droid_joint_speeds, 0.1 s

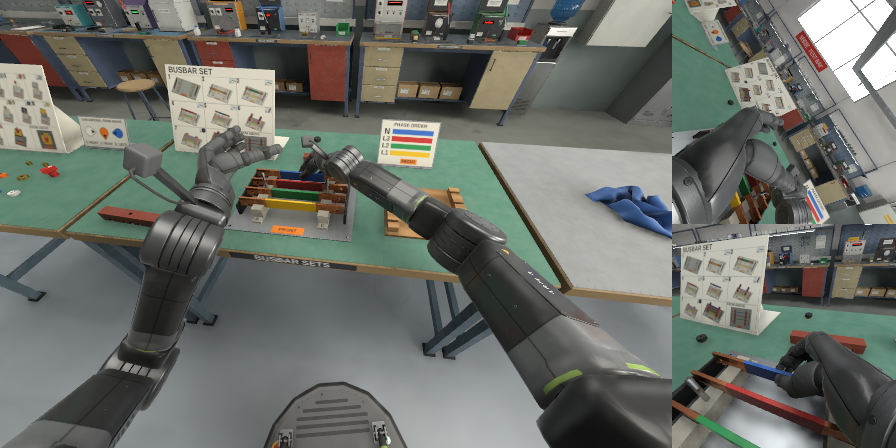R joints 76 8 -68 54 -135 35 -110, 729 62 58, 20 64 -74, 98 -14 15, 1, tips 15 39 124, 20 56 126, 4 54 125, -13 53 122, -27 53 109. L joints 37 21 -25 137 -8 -73 128, 515 119 279, 74 -67 8, -67 -74 6, 96, tips 15 12 123, 21 -106 124, 4 -106 125, -13 -107 122, -28 -104 102. Torso joints 242. Base. Camera 120 -4 479, 67 -5 -74, -6 -100 1

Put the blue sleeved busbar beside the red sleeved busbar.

[-0.01, -0.01, 0.00, -0.03, 0.01, -0.03, -0.02, 1.00, 0.000, 0.000, 0.000, 0.000, 0.000, 0.000, 0.000, 0.000, 0.000, 0.000, 0.000, 0.000, 0.000, 0.000, 0.000, 0.00, 0.00, 0.00, -0.01, 0.00, 0.01, 0.00, 0.00, 0.000, 0.000, 0.000, 0.000, 0.000, 0.000, 0.000, 0.000, 0.000, 0.000, 0.000, 0.000, 0.000, 0.000, 0.000, 0.000, 0.000, 0.000, 0.00]
